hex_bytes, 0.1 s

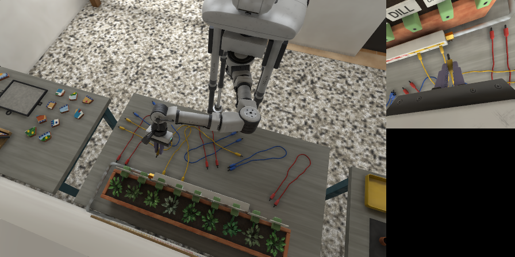R -188 1022 415, -13 93 -34, -92 1 39, 12. Base. Camera 1169, -3 89 46, 100 3 0

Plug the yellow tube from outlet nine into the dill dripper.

85271582F81684B7C3FF0800800800
